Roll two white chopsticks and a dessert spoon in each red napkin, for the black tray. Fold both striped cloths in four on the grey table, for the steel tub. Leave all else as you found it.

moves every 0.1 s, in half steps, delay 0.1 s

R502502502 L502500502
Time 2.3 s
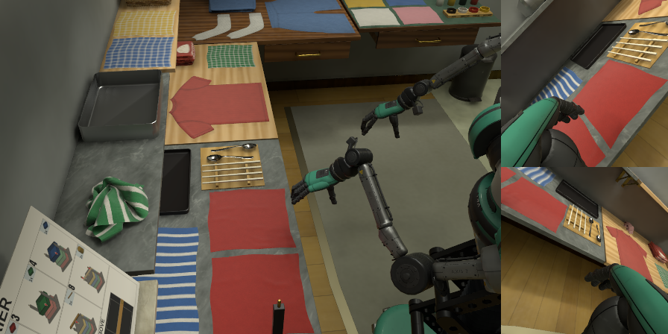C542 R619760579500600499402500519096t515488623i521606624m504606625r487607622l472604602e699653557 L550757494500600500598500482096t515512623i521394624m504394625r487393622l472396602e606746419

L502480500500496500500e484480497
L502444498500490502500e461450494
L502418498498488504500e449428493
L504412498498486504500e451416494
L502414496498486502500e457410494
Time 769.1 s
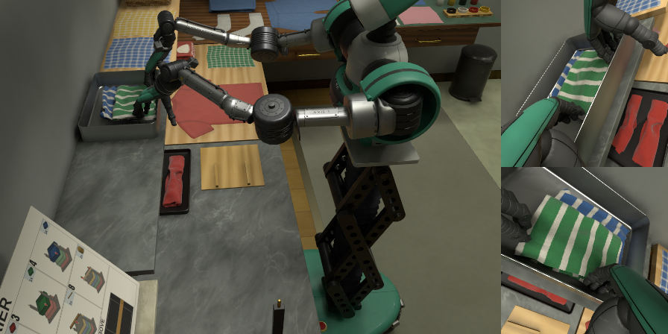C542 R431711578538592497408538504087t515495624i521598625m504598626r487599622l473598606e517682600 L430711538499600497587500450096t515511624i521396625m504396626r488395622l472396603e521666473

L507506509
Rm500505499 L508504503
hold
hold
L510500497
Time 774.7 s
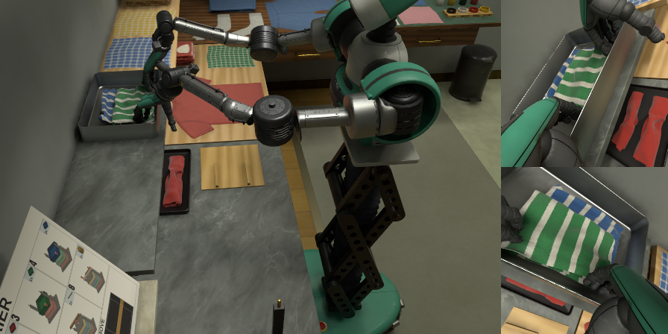C542 R430711579538593497408538504088t515495624i521598625m504599625r487599622l473598606e517681600 L430714535498600497587500450096t515511624i521396625m504396625r488395622l472396603e521666470

L507502489
R504504502 L507502489
Rm500501500 L507502489
R506504499
Ri501501500
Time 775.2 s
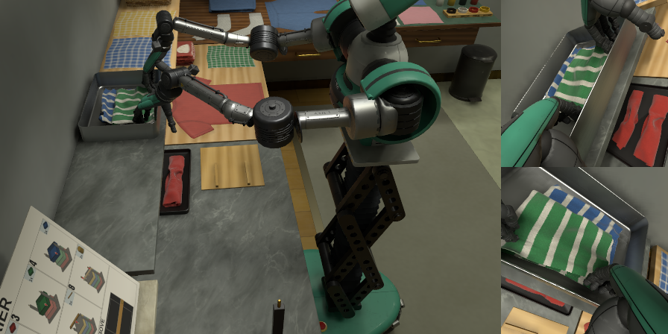C542 R430711579538593497407538504087t515495624i521598625m504598625r487599622l473598606e517681600 L430714533498600497587500450096t515511624i521396625m505396625r488395622l472396603e521666468

Lm499502501
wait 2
R508494499m499501500 L508494497m498502500
R510486499498502500500 L508486497
R510478499 L508478497500500500500
R512476499m500499500 L510474499m501499500
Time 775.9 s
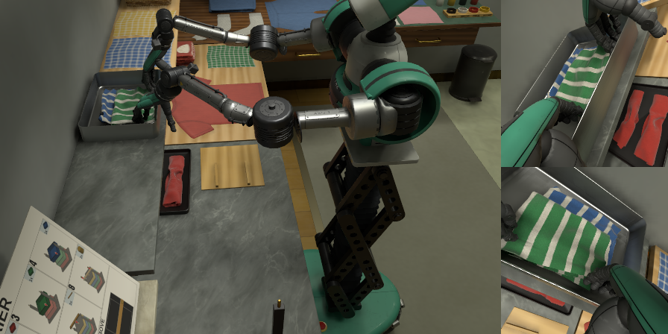C542 R430710579538593497408538505088t515495624i521599625m504599625r487599622l473598606e517681600 L430713532499600497587500451096t515511624i521396625m503397625r488395622l472396603e521665468

R512464501498498504500 L510464499m501498500
R510456501499494510500 L508450499
R510450501499490512500 L508440499
R508452501499490512500 L510442499t500499501i500501501m500501500r500501500l500501501
R500458496501490512500 L523456488504498504500
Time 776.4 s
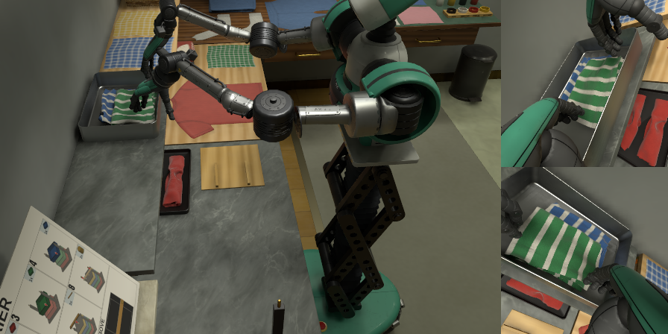C542 R431697579530595498405530499088t515495624i521599625m504598625r487599622l473598606e517679602 L430699533499600497587500451096t515511624i521396625m504396625r488395622l472397603e521659468

R491466489501488510500 L538470476511496507500t500497501i500502501r500502500
R486470481501488510500 L547478468513496509500t500496501i500502500m500501500r500502500l500501501e510502433
R486474481501488508500 L549482467513496509500t500498501i500499500l500499500e514502436
R489480487501490508500 L551490467509496505500t499497501i500499500r500501500l500501501e515508446
R495494494500494504500 L555508467504496502500t499493501i500502501m500503500r500501500e518512450
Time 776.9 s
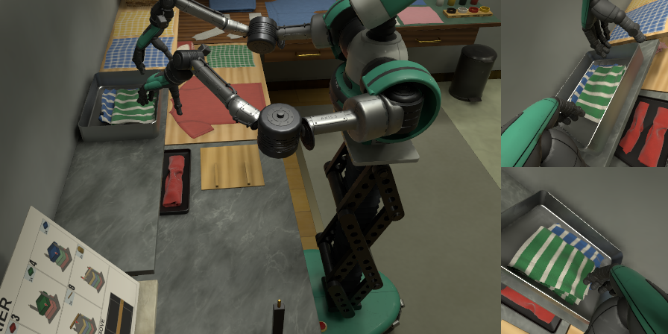C542 R426690576523597502403523490088t515495624i521599625m504598625r487599622l473598606e515674601 L439693527491599506588511454094t516507625i521398625m504397625r488397622l472398604e523658451

R498500498498496504500 L555514467502496500500t499500500i500501500m501500500e518518456
R496496498498496504500 L553510465502496502500t500497501i500503501m500501500r500501500l500501500e520514456
R496496496498496504500 L555510465502496502500t500504499i500497499m500501500
R499502494500494502500 L555516463502494500500t500502500m500501500r500501500
R497492494498494504500 L553508463t500497501i500499500m500502500l499498499
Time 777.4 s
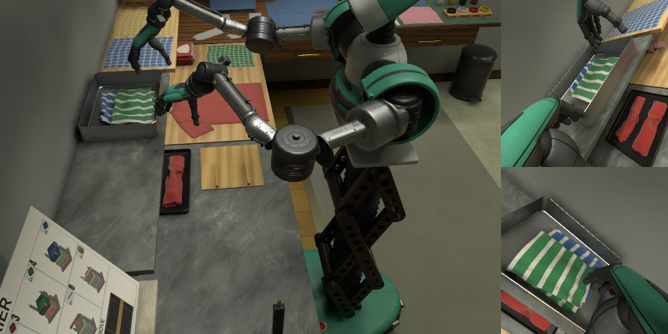C542 R423689575520598503403521486088t515495624i521599625m504598625r487599622l473598606e514673599 L452696518489599508590514458090t515504625i521400626m504399625r488399622l473403606e531661434

R498496496498496504500 L555510465500496500500t500500499r500501500
R498498498498496504500 L555512465500496502500t500499500i500498499m500501500
R500498498 L551512469502496502500t500504499
R502498498500498502500 L534510479t500501500i500499500m500501500
L515504493t500494501i500503501m500503500
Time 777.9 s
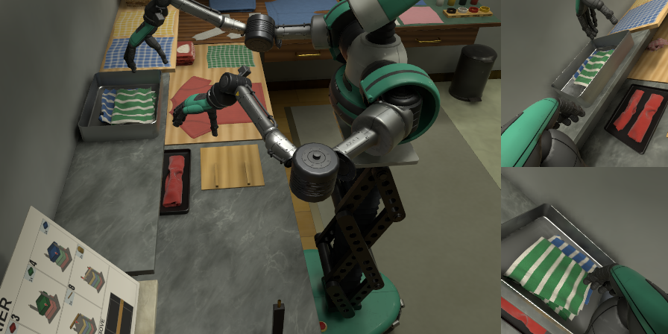C542 R421688574518598503403518482088t515495624i521599625m504598625r487599622l473598606e513671597 L465698508487599509591516462091t515506625i521398625m504400625r488399622l473402606e540663421

Lt501500500i500502500m500500499
Lt500496501i500504501m500501500
Lt500504499i500500499m500499500
hold
R520502500498500504500t500498500i500501500m500501500r500501500l499502499 L510504495500498500500t500505499i500497499m500497500r500499500l500497498
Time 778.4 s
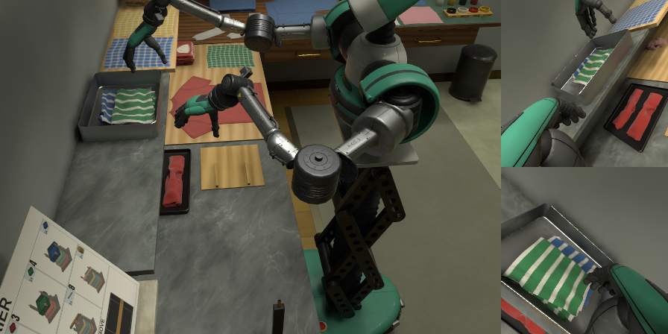C542 R420687574517598503403518481088t515495624i521599625m504598625r487599622l473598606e513670597 L465698508487599509591516462087t515503625i521402626m504401625r488399622l472402606e541664420

R540506498497500510500 L519514484500496500500
R558510499497500514500t500497500i500502500m500503500r500503500l499503498 L528520477500496500500t500503499i500497500m500497500r500498500l500496498
R568510500497500514500 L532522475500496500500l499496498
R572508499497500514500t500498500i499503500m500503500r500503500l500504498 L532522475500496500500t500502499i500498500m500498500r500498500l499496498
R570510498495500516500 L530524475500496500500
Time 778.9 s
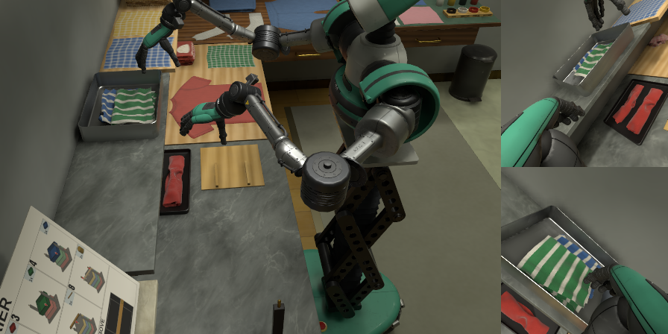C542 R432689574507600502402507481094t515492624i522601625m504601625r487602622l472598606e519684606 L470702503487599509592516465095t515508624i521398625m504398625r488398622l473400604e545665416

R568512498495500516500t500498499i500502499m500503500r500503500l499505498 L530524473500496500500t500502500i500499500m500498500r500498500l500497499
R568512498497498514500i500501500 L530524473500494500500
R568516498497498512500t500498499 L530526473t500501500i500499500m500498500r500498500
R566532498497500510500l500502499 L530530475498496498500
R564546498497500508500t500499500i500501500m501501500r500501500 L530534475498494498500t500501500l500499500
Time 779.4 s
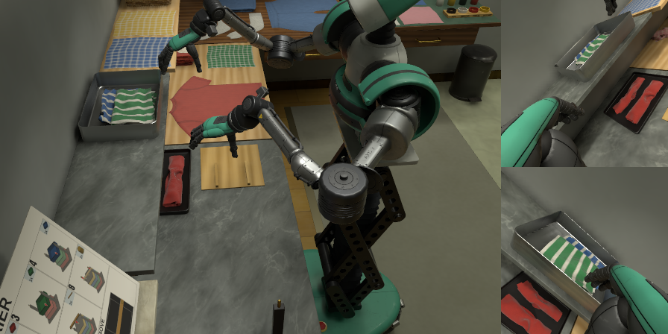C542 R448693573492600499402492480096t515490623i521604625m503604625r487605622l472602604e532698617 L477709496486599509593516468096t515511623i521396625m504396625r488395622l472397603e554667410

R564552498499500506500 L530536475500494498500
R564552498498500504500t500499500m500502500l500501499 L530536473500496498500i500499500m500499500r500499500l500499500
R562552496498500504500m500501500 L530536473500496498500
R562550496499500506500i500501500m500501500r500501500l500501499 L530536473500496500500t500501500i500499500m500499500
R564552498499500506500 L530536473500496500500
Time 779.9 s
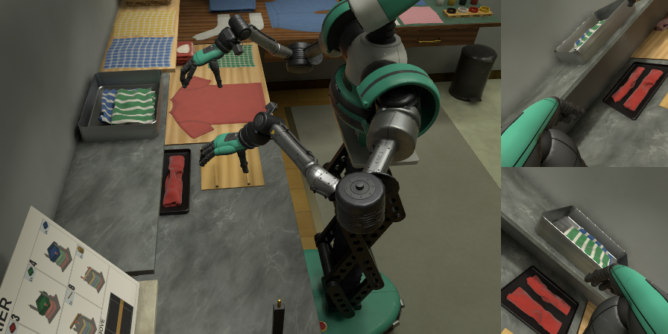C542 R466707572485599497403484481096t515488623i521604625m504606625r487606622l473601604e553709626 L485719488487599507595515473096t515512623i521396625m504394625r488393622l472396602e564670405

R556544499500500504500 L526530478500496498500
R532524501500500502500i500501500 L517518488
R510508501
hold
hold
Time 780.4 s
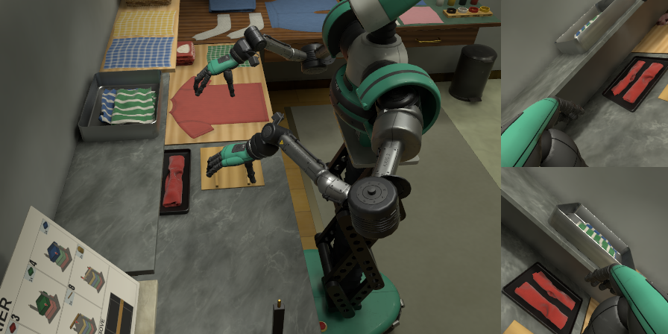C542 R473713571482598496403482481096t515488623i521605625m504606625r487607622l473601604e562712629 L488723485488599507596514475096t515512623i521394624m504394625r488393622l472396602e568670403

hold
hold
R506502501 L504498502
hold
hold
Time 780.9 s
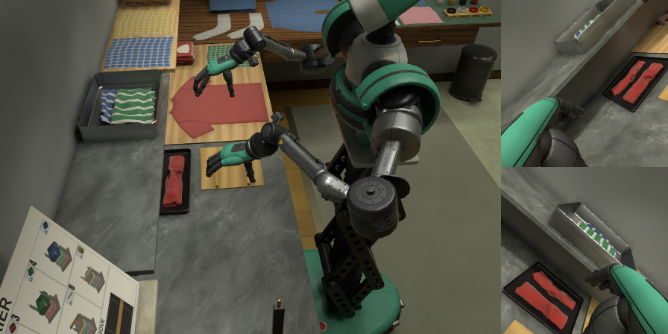C542 R473713571483598496403482481096t515488623i521604625m504606625r487607622l473601604e562712629 L488722485488599507596514475096t515512623i521394624m504394625r488393622l472396602e568670403

hold
hold
L504502500
hold
hold
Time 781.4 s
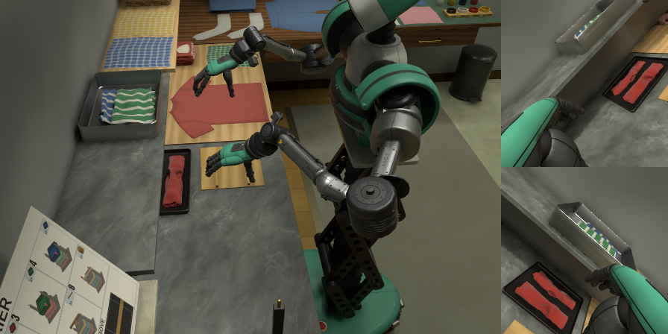C542 R472713571483598496403483481096t515488623i521604625m504606625r487607622l473601604e562712629 L488723485488599507596514475096t515512623i521394624m504394625r488393622l472396602e568670403

hold
hold
hold
hold
hold
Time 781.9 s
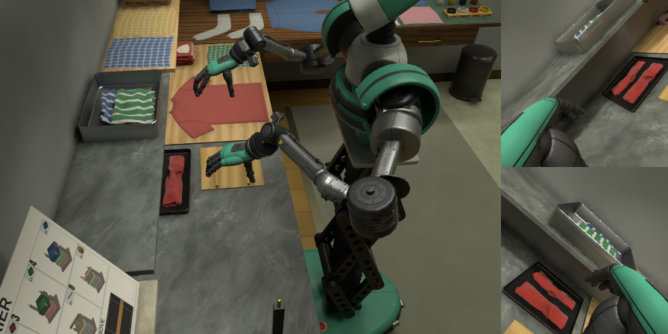C542 R472713571483598496403483481096t515488623i521604625m504606625r487607622l473601604e562712629 L488723485488599507596514475096t515512623i521394624m504394625r488393622l472396602e568670403

done
